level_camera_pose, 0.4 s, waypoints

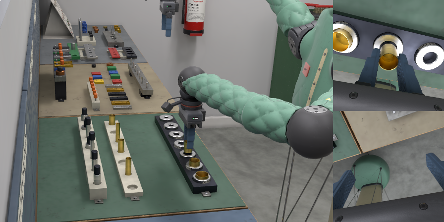R 18 432 2036, 0 100 0, -14 0 99, 110. L 101 668 1458, 0 100 0, -22 0 97, 27. Base. Camera 737, 2 36 93, 100 -5 0
R505608759500600500486500599110 L525667614500600500478500597027 B500500500

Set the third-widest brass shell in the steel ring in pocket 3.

L525669614500600500478500597022
